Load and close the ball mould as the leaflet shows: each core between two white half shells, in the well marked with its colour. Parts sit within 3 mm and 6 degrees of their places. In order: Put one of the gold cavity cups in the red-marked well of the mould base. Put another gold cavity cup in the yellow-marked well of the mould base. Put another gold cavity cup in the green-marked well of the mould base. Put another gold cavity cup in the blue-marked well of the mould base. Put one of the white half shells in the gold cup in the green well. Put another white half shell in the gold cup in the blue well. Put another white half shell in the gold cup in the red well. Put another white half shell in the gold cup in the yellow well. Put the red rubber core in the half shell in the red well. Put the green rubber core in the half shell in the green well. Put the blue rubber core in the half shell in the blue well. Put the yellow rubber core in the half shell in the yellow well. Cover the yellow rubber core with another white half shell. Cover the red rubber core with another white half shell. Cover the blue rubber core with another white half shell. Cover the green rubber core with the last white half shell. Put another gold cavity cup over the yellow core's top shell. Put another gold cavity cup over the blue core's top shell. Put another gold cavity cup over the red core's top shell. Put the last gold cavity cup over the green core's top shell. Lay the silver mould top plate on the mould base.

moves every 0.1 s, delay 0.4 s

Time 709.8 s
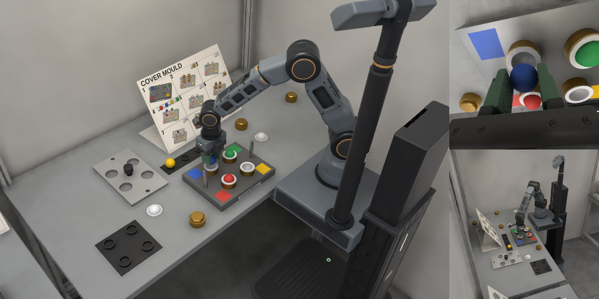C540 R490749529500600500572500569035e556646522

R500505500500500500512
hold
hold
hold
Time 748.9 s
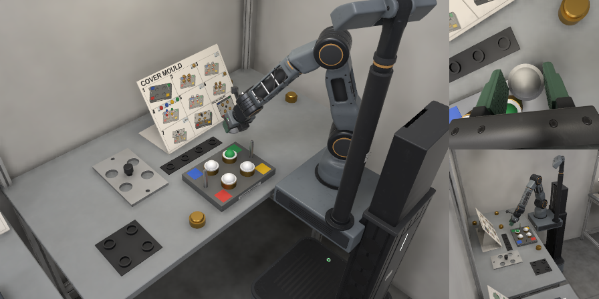C540 R507741564473584548588500548048e576637525

hold
hold
hold
R499508500
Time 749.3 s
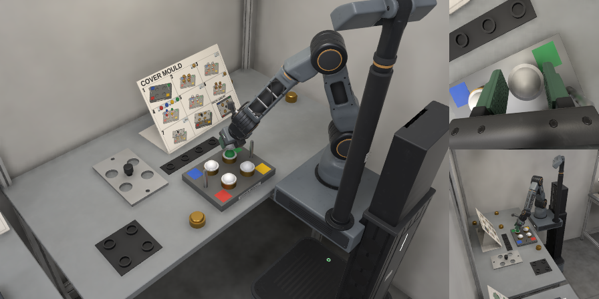C540 R504745549473584548587500548048e572638520

R499516500
R499518500
R500513500
R501508500
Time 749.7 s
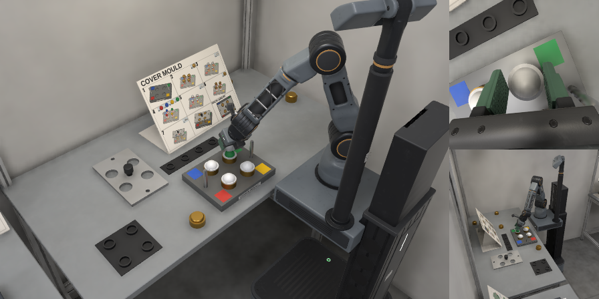C540 R504746548473584548587500548048e572638520

R501506500500500500512
hold
hold
hold
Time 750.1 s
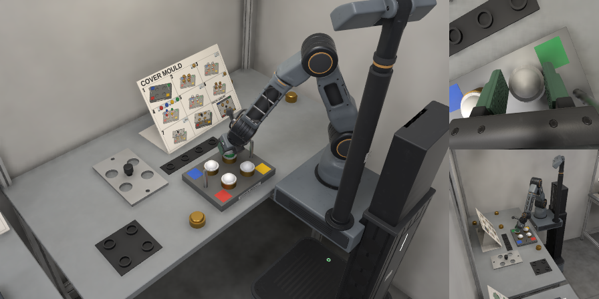C540 R504752548473584548587500549049e566641521

hold
hold
hold
hold
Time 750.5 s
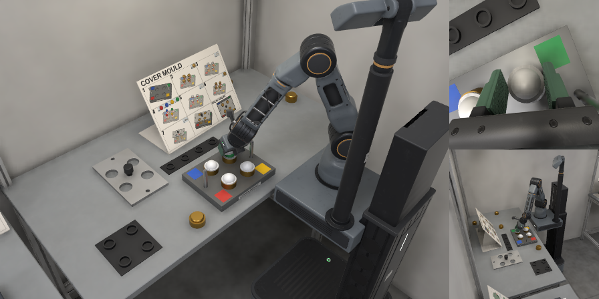C540 R504753548473583548587500549049e566641521

hold
hold
hold
hold
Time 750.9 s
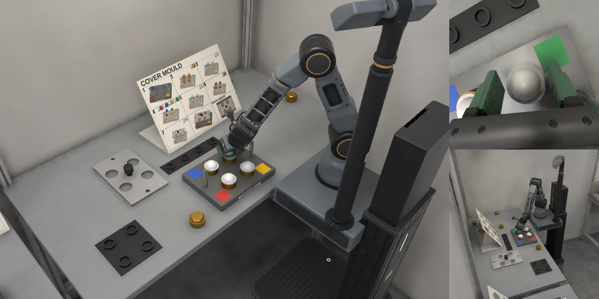C540 R504753548473584548587500549061e565641521

R501500500496500498500
R501500500492501496500
R501499499488501493500
R501499498486500492500
R500499498484500491500
R500499499483500491500
R500498498482500490500
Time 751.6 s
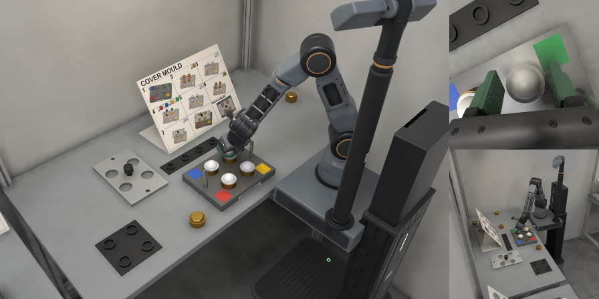C540 R504753548476587544588500548061e566641522

R501498498481499490500
R501497498481499490500
R500497499482500491500
R500498500483500491500
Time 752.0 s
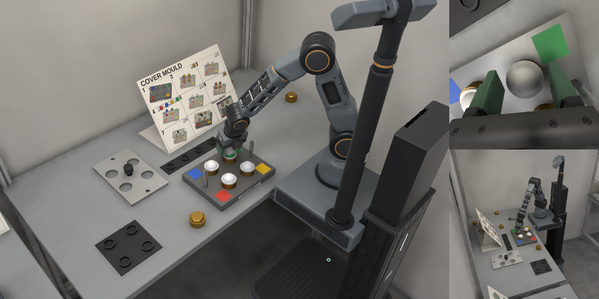C540 R505753548488596524588499547061e566641525

R500499500483500491500
R499500501485500492500
R499500501487500493500
R499500501490500494500
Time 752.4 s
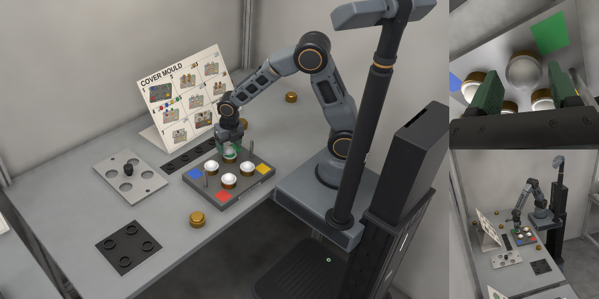C540 R505752547502600498588499548061e563643530

R500500501492500495500
hold
hold
hold
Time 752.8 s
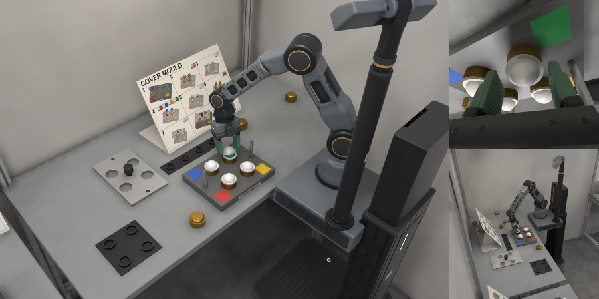C540 R504751547514596477588499548061e557648535

R501504497501500500500
R502508496502500500500
R502508496
R501506498501500500496
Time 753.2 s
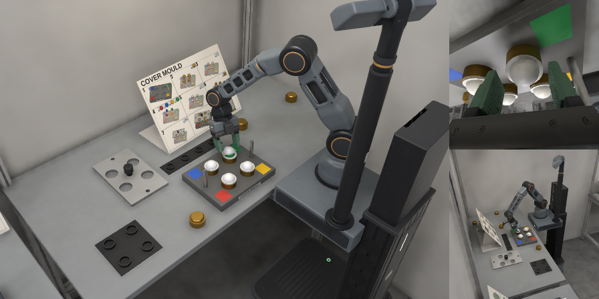C540 R504751548518594470588499548061e555650537

R501504499
R501503499500499500496
R501501499500500500496
R500500500500500500496
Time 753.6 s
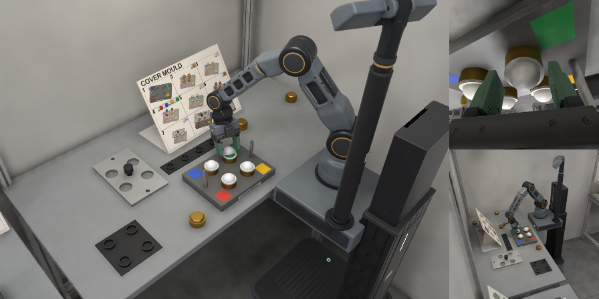C540 R505754546518594471588498548061e555650536

R500500500500500500496
R500500500500500500496
R500500500500500500496
hold
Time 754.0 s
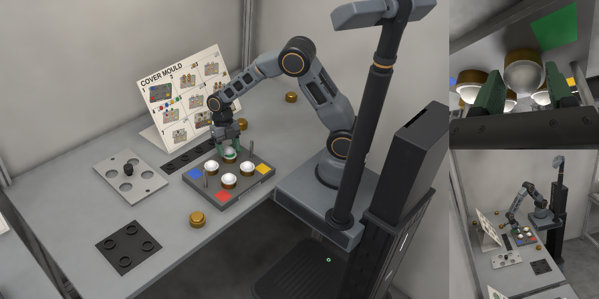C540 R505755546518594472588497548055e554650536

R500500500500500500496
R500500500500500500505
hold
hold
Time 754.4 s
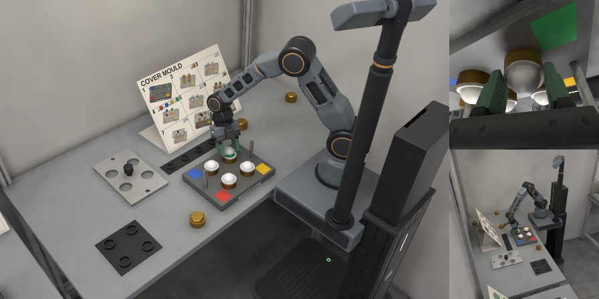C540 R505755546518594472588497548049e554650536

R500498500501500501500
R500496500504500503500
R501494500508500505500
R501494499512500507500
R501495499514500508500
R501495498514500509500
R501496499512500507500
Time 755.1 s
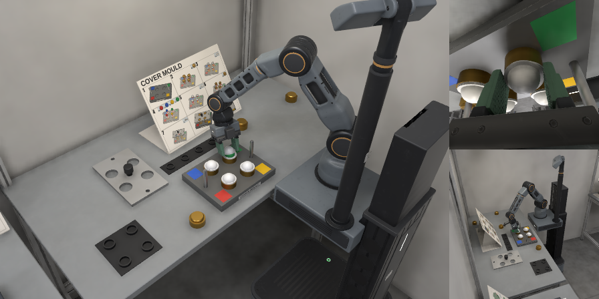C540 R505754546517595474588498548048e555649536

R501498499509500505500
R500500500505500503500
R500500500
hold
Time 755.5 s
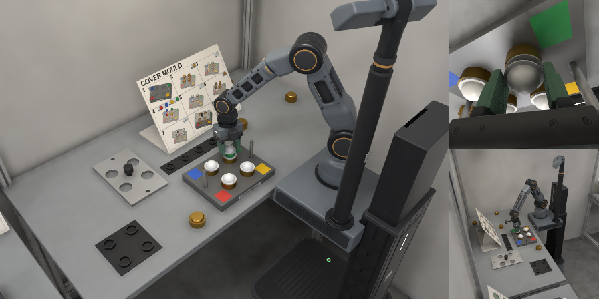C540 R506752546505600492588499548048e562644530

hold
R501505499
R501510498499499499500
R501511499
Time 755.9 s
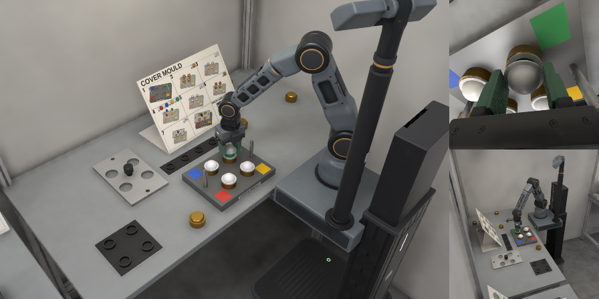C540 R506752545500600501588500548048e564642528

R500508500500499500500
R500505500
R500503500500500500513
hold
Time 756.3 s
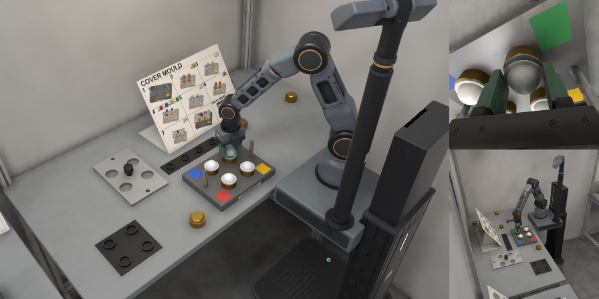C540 R506754545501600500587499549048e563643528

hold
R500500500
hold
hold
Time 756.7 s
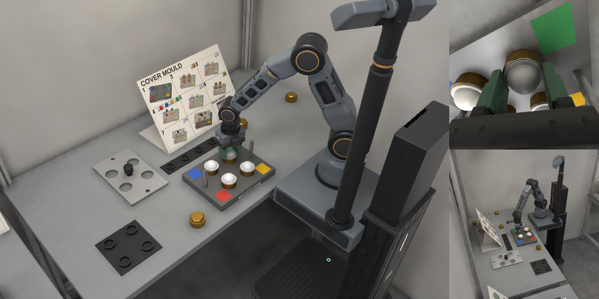C540 R506756545501600500587499549048e562644529

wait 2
R500485500500500500505
R502470503500499500500
R511466517500498501500
R520473532500497500500
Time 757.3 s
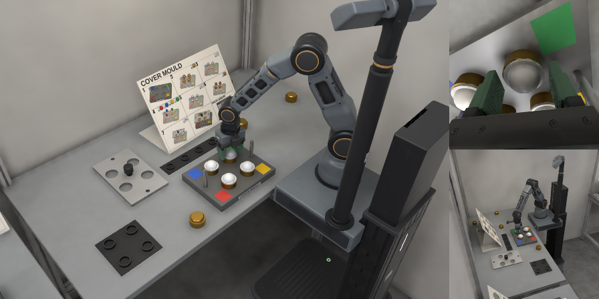C540 R506756545501600500587499549061e561644529

R526482542500497500500
R529490546501497500500
R530497547501497500500
R531499549501497499500
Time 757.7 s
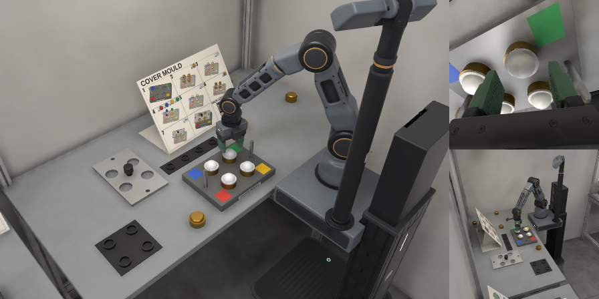C540 R508747547500600500586500550061e568640528

R531501549500497499500
R531503549500497499500
R530504549501497500500
R530504548501496500500
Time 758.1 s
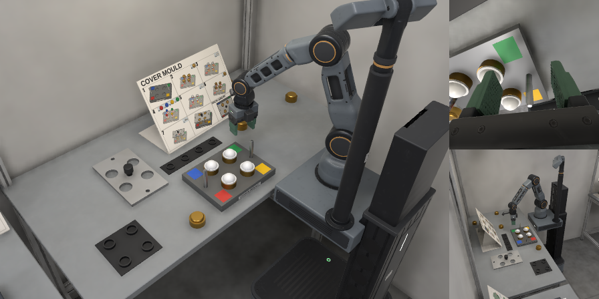C540 R519742566500600500584500554066e576638532

R531505548501496500500
R530506548501496499500
R530507549501497499500
R530508549501497500500
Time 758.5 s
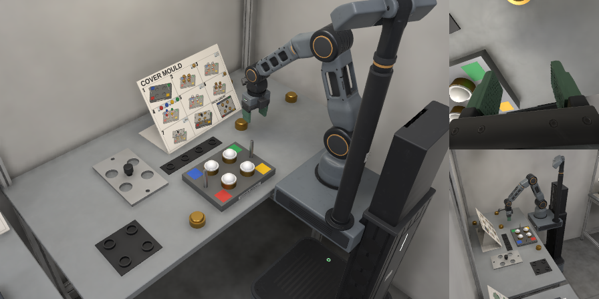C540 R531742586500600500582500557066e578639539

R530508548501497500500
R530509548500496500500
R530510548500496499500
R530510548501497499500
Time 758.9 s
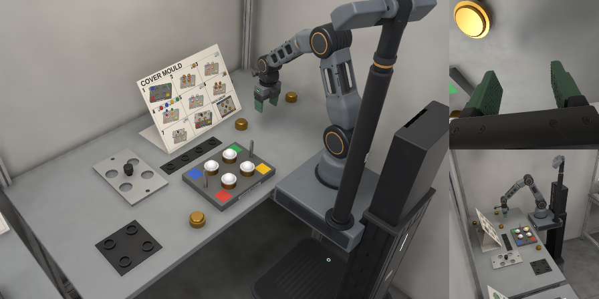C540 R543744606500600500579500562066e580642549

R530510548501497500500
R529511547501497500500
R529513547501497500500
R528514545501497500500
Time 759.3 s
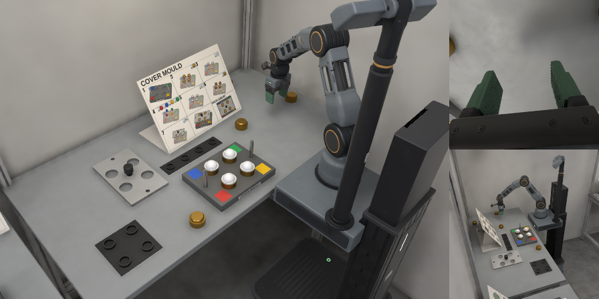C540 R555748625499600499575501566066e582649561

R523514536
R517514526
R509509514500499499500
hold
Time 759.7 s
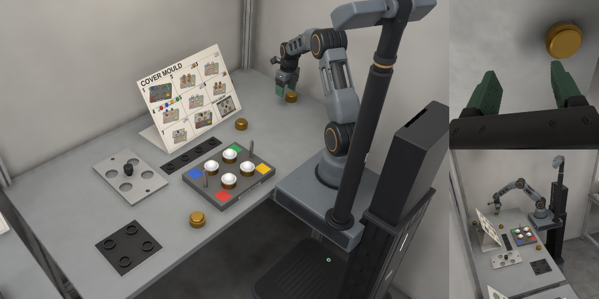C540 R567752645499600500573501569066e585659574

hold
hold
hold
R501509498
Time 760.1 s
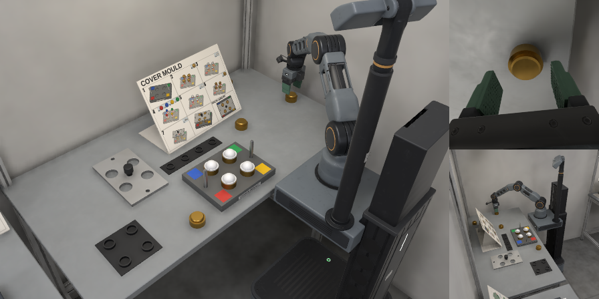C540 R574757656499600500571501570066e588668582

R502517496501501500500
R502520496
R501517499
R501516500
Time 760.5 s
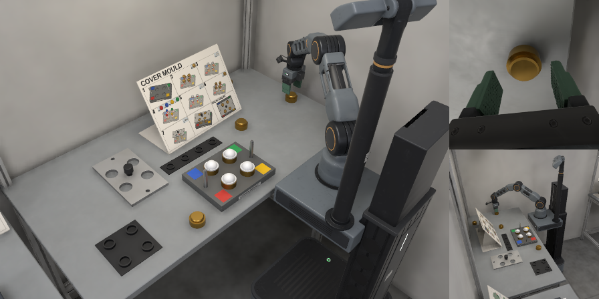C540 R575757657500600500571500571066e588668582

R500514500500500500460
R500509500500500500460
R500505500500500500460
R500502500500500500460
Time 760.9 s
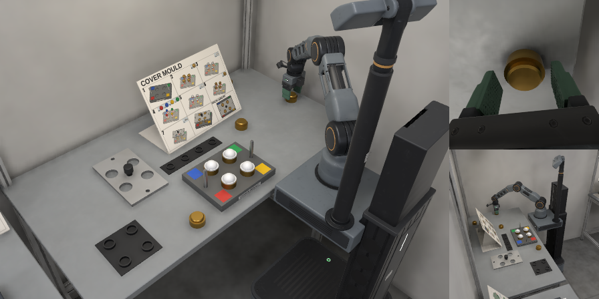C540 R575764655500600501571500570066e588670584

R500501500500500500460
R500500500500500500490
R500500500500500500490
R500500500500500500490
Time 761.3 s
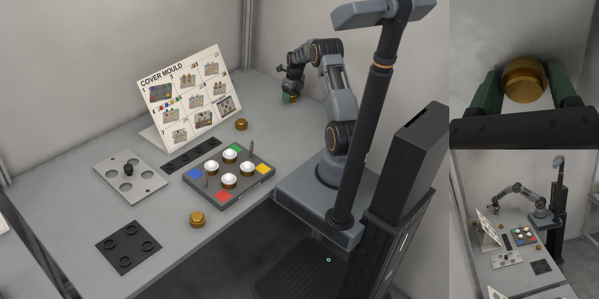C540 R575769655500600500571500570056e588672585

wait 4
R497488492
R493477483
R486471469
R480473456
R478476449
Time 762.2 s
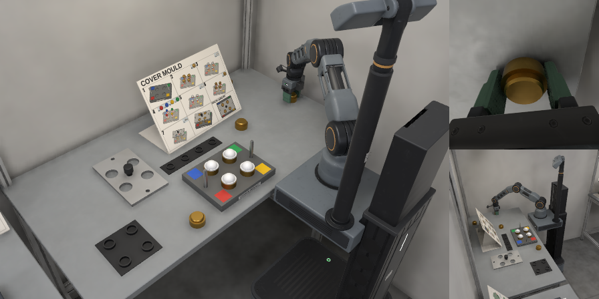C540 R575769655500600500571500570052e588672585

R477478448
R478481448
R477482448
R477482447
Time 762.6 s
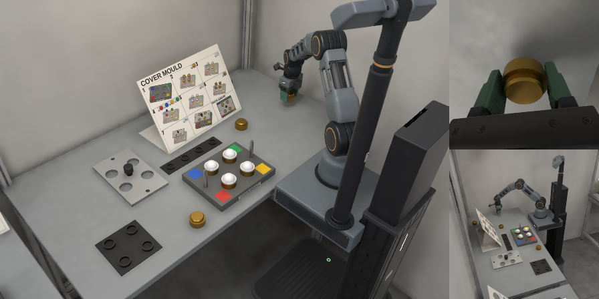C540 R569758641500600501571500570052e586660576

R477483448
R477484447
R477484447
R476484447
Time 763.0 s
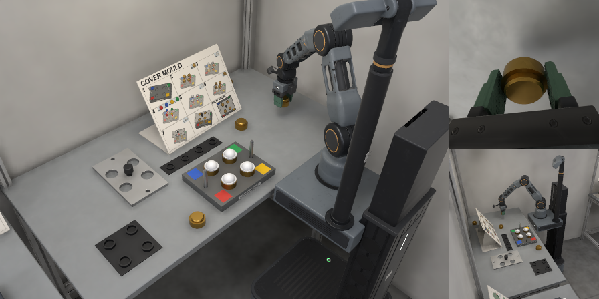C540 R560751619500600501571499570052e584647560

R477486447
R477487447
R476487446499499501500
R476488446
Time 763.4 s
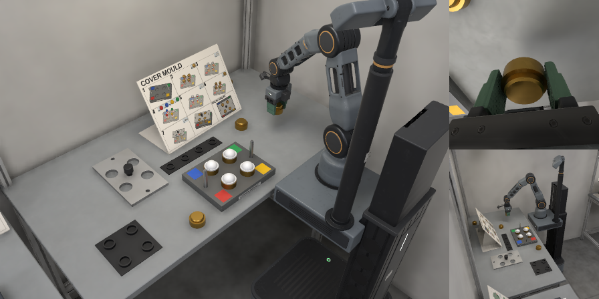C540 R551744597500600501571499570052e584639544

R477490446
R476492445
R476493446
R476496446
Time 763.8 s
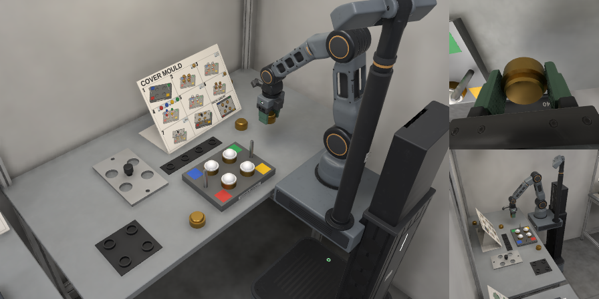C540 R542739575500600501571499570052e588635530

R476500446
R477508447
R478515451
R484521465
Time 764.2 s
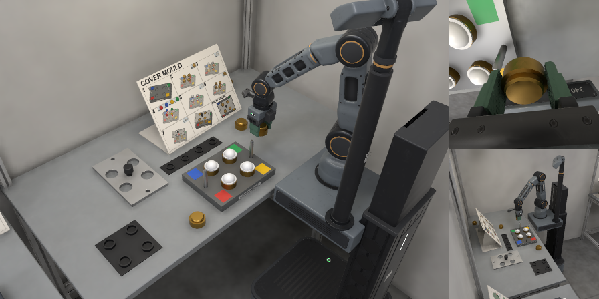C540 R532736553500600501571499571052e592634522

R491523480
R496515492
R498505497499500500500
hold
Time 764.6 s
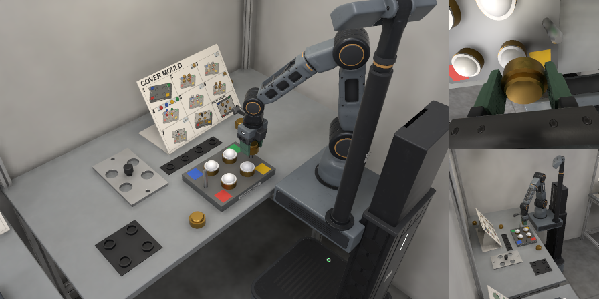C540 R524741532500600502571499571052e588634520

hold
R500508500500501500500
R500517500500502500500
R500518500
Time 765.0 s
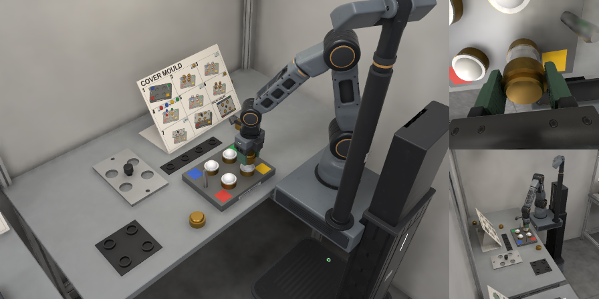C540 R522746528500600501571500571052e581635520

R500513500
R501508500
R500505500500500500514
hold
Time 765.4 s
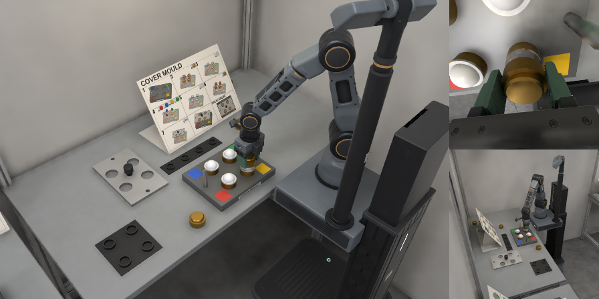C540 R522751528500600500572500569052e578636521

hold
hold
hold
hold
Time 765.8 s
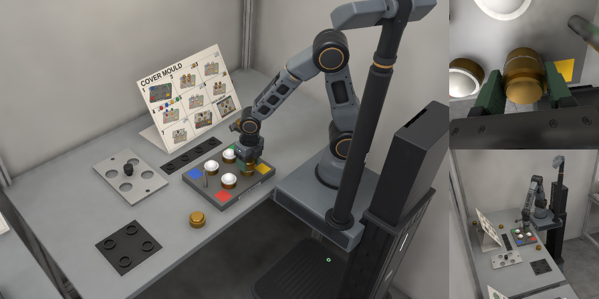C540 R522754528500600501572500569054e574638521

R500485500
R500469502
R500459513
R500460526
R498470540500500500500
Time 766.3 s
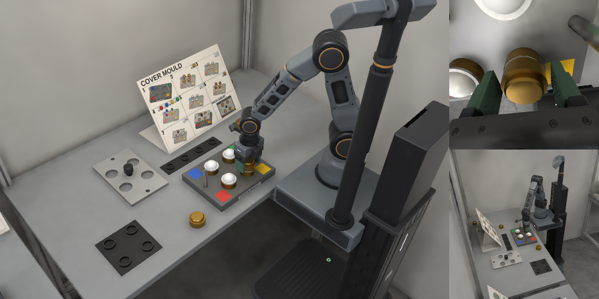C540 R522754528500600500572500569066e574638521

R498482549
R498494555
R498501557
R498507557
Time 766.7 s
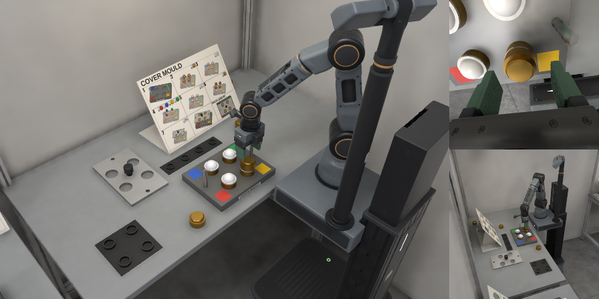C540 R522740534500600500572500569066e585635521

R498511556
R498514556
R498516556
R499519555
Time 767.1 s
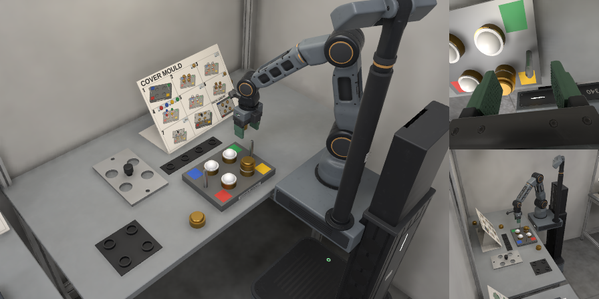C540 R521735555500600500572501569066e583635526

R499522554
R498526551
R498528547
R499529536
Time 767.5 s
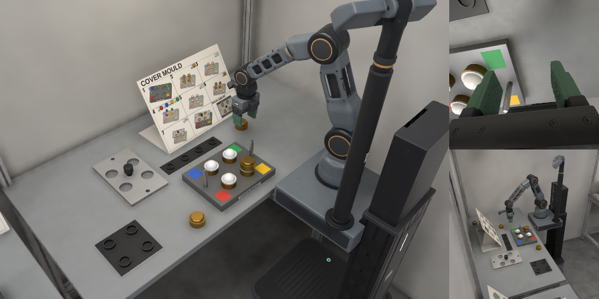C540 R519740577500600499572501569066e574640537

R500526523
R500516510
hold
hold
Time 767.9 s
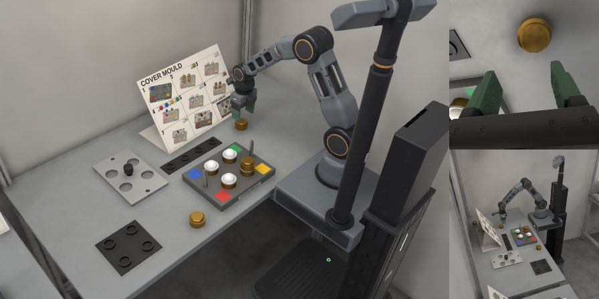C540 R518750598500600499572501569066e566648551

hold
R499513500
R499525499
R499527499
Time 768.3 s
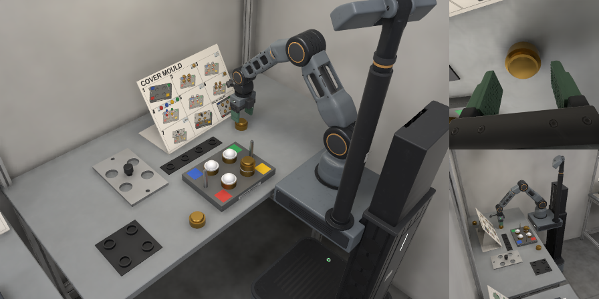C540 R518757604500600500572500569066e564653556

R500520499501500500460
R500513500501500500460
R500507500500500500460
hold
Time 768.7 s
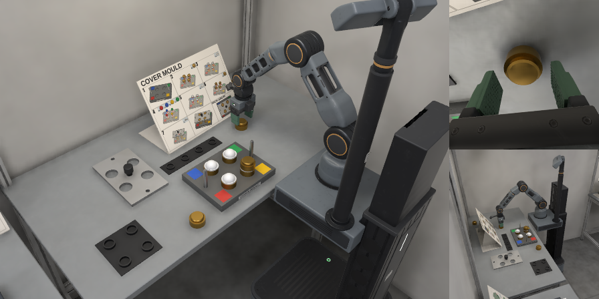C540 R518762604500600500572500569066e562656558

hold
R500500500500500500460
R500500500500500500490
R500500500500500500490
